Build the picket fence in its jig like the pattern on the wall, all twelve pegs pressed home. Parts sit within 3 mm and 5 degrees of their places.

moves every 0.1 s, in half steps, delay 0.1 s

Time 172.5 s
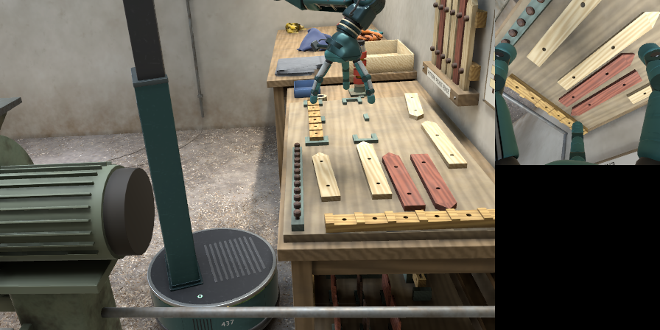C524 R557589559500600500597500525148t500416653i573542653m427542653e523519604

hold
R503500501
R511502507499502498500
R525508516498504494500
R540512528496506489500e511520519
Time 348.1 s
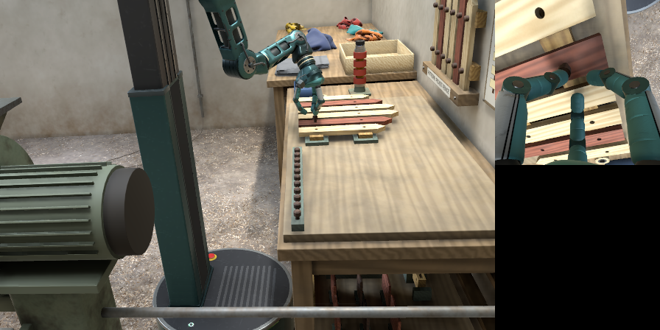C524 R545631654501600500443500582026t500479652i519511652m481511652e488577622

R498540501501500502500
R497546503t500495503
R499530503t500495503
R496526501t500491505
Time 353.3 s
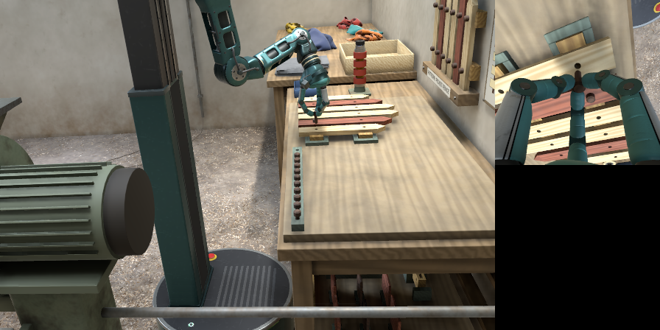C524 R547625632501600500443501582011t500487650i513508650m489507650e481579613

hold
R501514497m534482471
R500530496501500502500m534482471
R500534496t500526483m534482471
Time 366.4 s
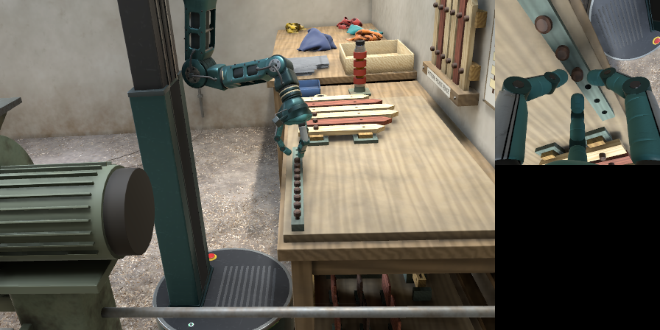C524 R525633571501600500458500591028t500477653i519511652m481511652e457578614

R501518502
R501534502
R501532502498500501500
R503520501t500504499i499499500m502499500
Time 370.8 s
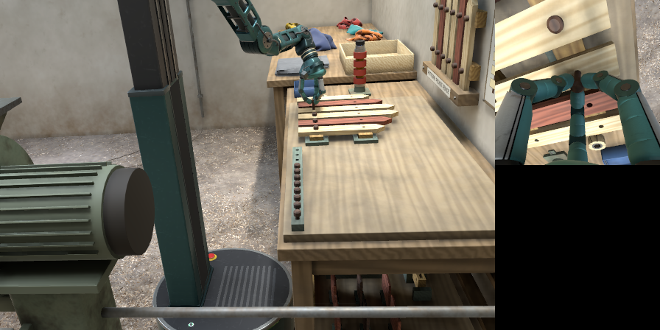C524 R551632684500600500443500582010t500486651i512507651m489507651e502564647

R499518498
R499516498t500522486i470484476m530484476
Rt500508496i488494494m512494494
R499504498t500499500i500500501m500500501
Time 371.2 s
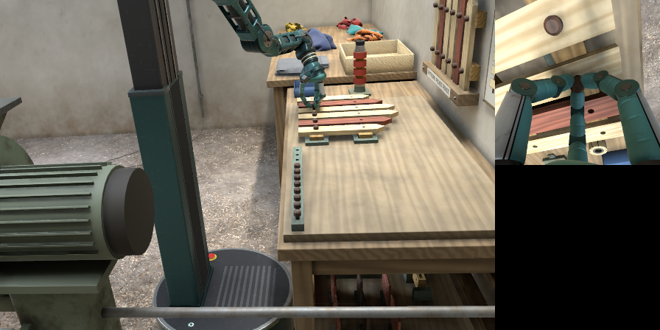C524 R551635684500600500443500582011t500486651i512507651m489507651e503563648

Rt500499500i501500500m499500500
R499502498t500499500i501501500m499501500
R498484501t500498500i501501499m499501499
R495464504t500496500i504502499m495503499
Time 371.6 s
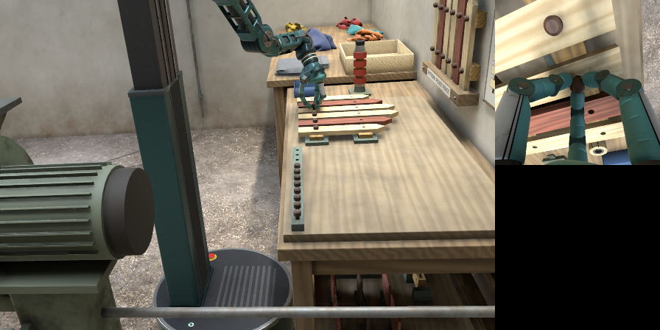C524 R551635684500600500443500582016t500483651i514508652m486508652e503563648

R488464515t500494501i505503500m495503500
R481476524t500496501
R486496520
R495516510
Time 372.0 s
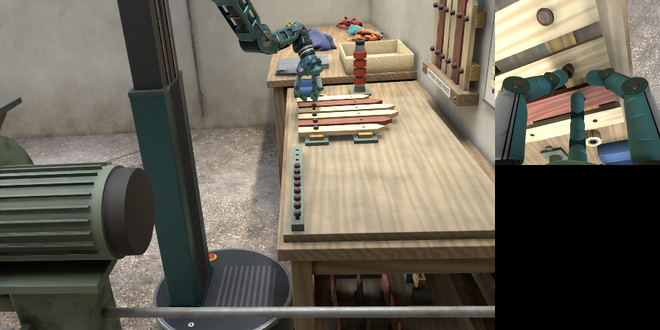C524 R549629688500600500443500582027t500478652i519511652m482511652e501563648

R499530503
R500534500
R499538498
R500536500
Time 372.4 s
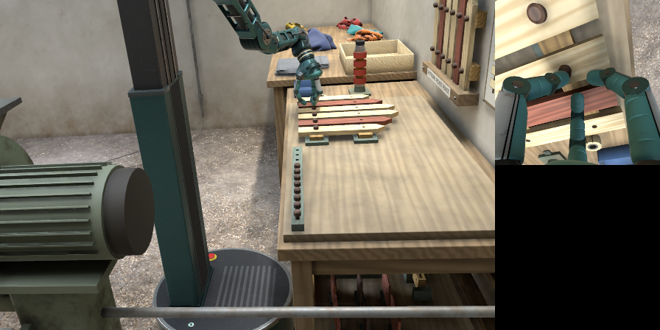C524 R549634688500600499443501582026t500480651i519511652m481511652e502562650

R498530501t500497502
R497528503t500495504
Rt500494504
Rt500493505
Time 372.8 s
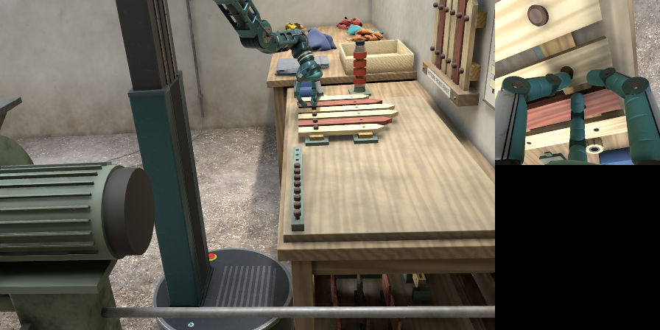C524 R549634688502600499443502582025t500482649i519511652m481511652e503561652

R497524503t500492505
R497506503t500491506
R497486497
R493476464t500493504
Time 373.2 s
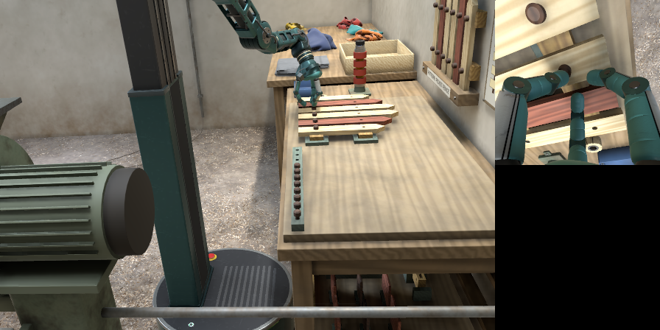C524 R548633689501600499443501582028t500477653i519511652m481511652e502561651

R488470428503502501500t500499500
R477476391503504501500t500504497
R472486372500506500500
R471496366500506500500t500503498
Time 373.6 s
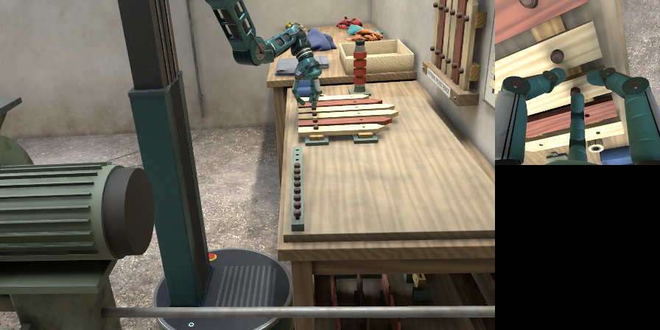C524 R545628672500600500444500583029t500476654i519511652m481511652e496571638

R474500367500506500500
R474502367498506501500
R474502367498504501500
R474500367498504501500
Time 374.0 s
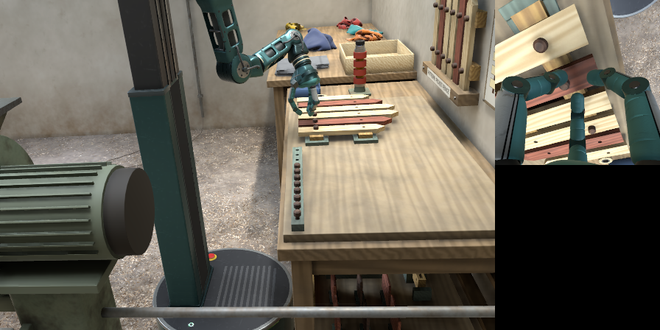C524 R540628643500600501448499585028t500477652i519511652m481511652e483579617

R472500367498506501500
R473500369498506501500
R473502369497506499500
R475502369497506499500
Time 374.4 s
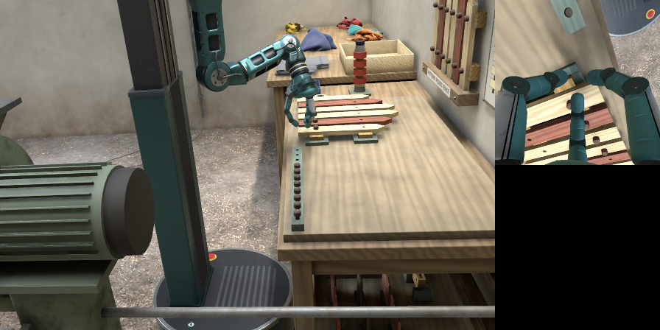C524 R534628614499600501451499587028t500477652i519511652m481511652e468580605

R475502369
R474502367499504498500
R474502367497506499500
R476506372498506501500
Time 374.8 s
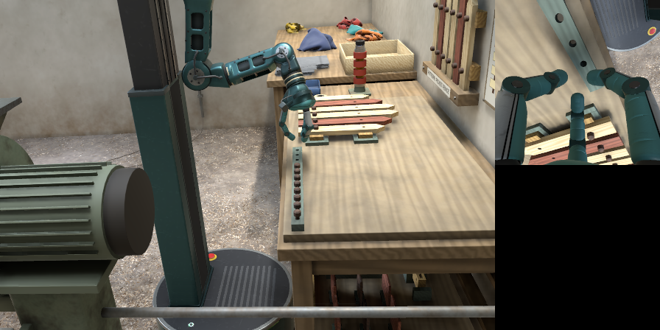C524 R528628586500600501455499589028t500477652i519511652m481511652e456578608

R480512382498504501500
R486520409497504499500
R492524443
R496518472
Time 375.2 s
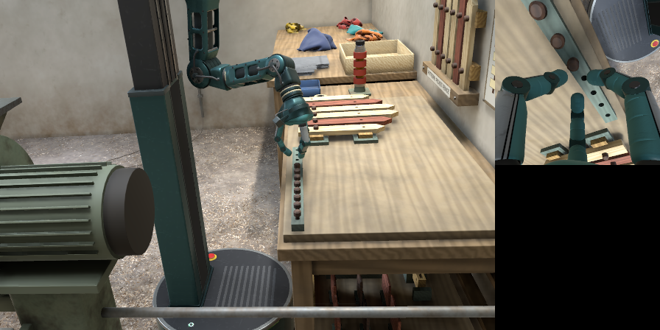C524 R524631564500600501458499591028t500477652i519511652m481511652e460579614

hold
hold
hold
hold
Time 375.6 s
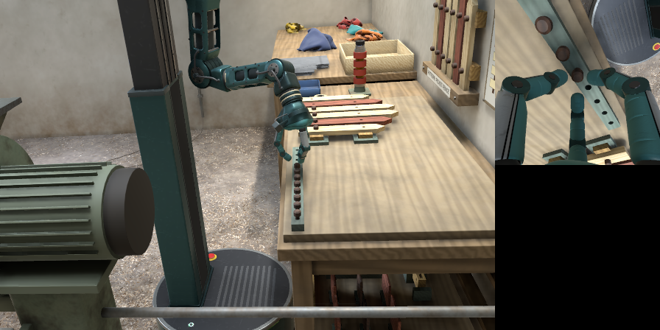C524 R524633562500600500458500591028t500477652i519511652m481511652e461579614

R503516501
R503532501500502500500
R501532502
R500520500t500503500i498499500m502499500
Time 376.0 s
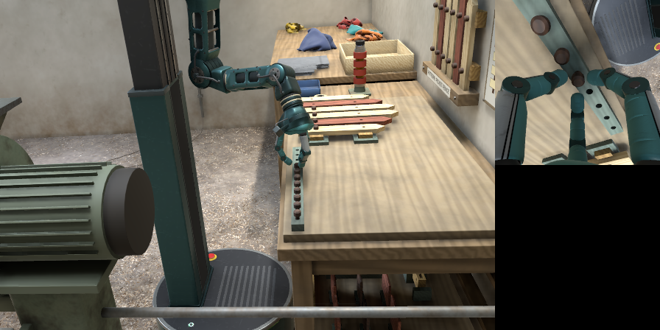C524 R524637562500600500458500591028t500477652i519511652m481511652e461579614

R500510500t500508500i493496500m504498500
Ri492495500
Ri496498500m504498500
Rt500504500i496498500m504498500
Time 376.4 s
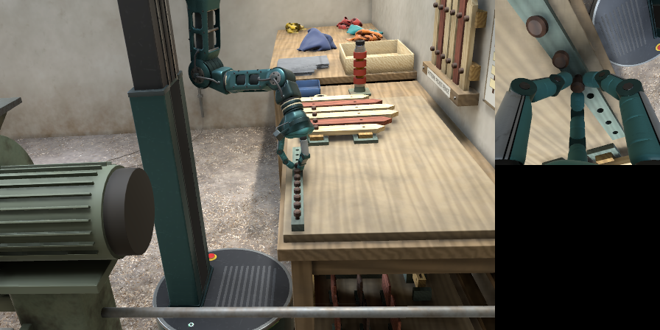C524 R524639562500600500459500591016t500484653i513508653m484509652e461579614

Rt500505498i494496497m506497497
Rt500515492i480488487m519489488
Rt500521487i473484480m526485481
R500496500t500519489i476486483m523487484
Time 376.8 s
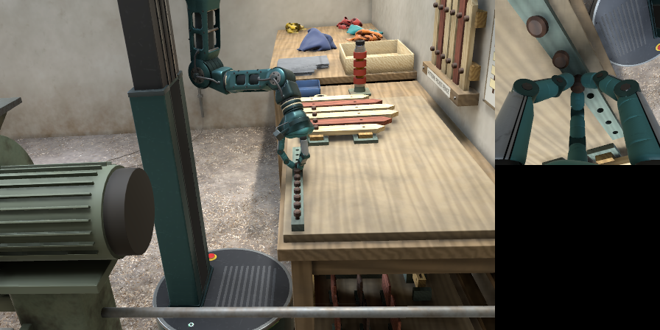C524 R524639562500600500459500591012t500487652i512507652m486508652e461579614

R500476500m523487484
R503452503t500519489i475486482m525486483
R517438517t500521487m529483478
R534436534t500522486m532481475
